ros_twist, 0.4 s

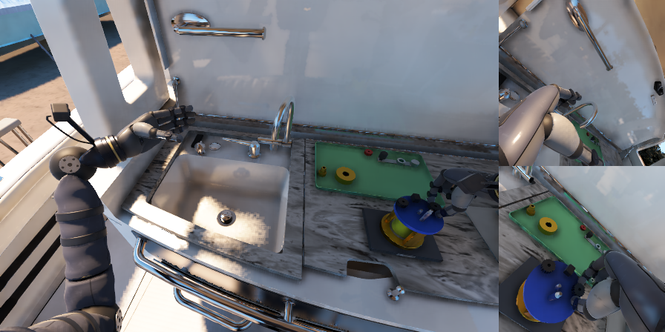R 466 -373 119, -1 -1 -100, 100 4 -1, 12, tips 14 29 124, 15 65 125, 7 45 63, -10 43 56, -22 42 51. L 519 204 256, 14 -99 7, -99 -13 7, 96, tips 15 12 123, 21 -106 124, 4 -106 125, -13 -107 122, -28 -104 102. Base. Camera 130 10 542, 69 9 -72, 12 -99 0

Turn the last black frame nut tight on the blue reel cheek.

right_twist: {linear: {x: 0.001, y: 0.002, z: -0.009}, angular: {x: 0.00, y: 0.00, z: 1.05}}
right_gripper: {position: 0.010}
right_thumb: {thumb_x: 0.003, thumb_y: 0.008, thumb_z: 0.001}
right_index: {index_x: 0.000, index_y: 0.009, index_z: 0.001}
right_middle: {middle_x: -0.001, middle_y: -0.003, middle_z: 0.021}
right_ring: {ring_x: 0.000, ring_y: -0.007, ring_z: 0.021}
right_little: {little_x: 0.001, little_y: -0.004, little_z: 0.015}
left_twist: {linear: {x: 0.000, y: 0.000, z: 0.000}, angular: {x: 0.00, y: 0.00, z: 0.00}}
left_gripper: {position: 0.096}
left_thumb: {thumb_x: 0.000, thumb_y: 0.000, thumb_z: 0.000}
left_index: {index_x: 0.000, index_y: 0.000, index_z: 0.000}
left_middle: {middle_x: 0.000, middle_y: 0.000, middle_z: 0.000}
left_ring: {ring_x: 0.000, ring_y: 0.000, ring_z: 0.000}
left_little: {little_x: 0.000, little_y: 0.000, little_z: 0.000}
cmd_vel: {linear: {x: 0.000, y: 0.000}, angular: {z: 0.000}}
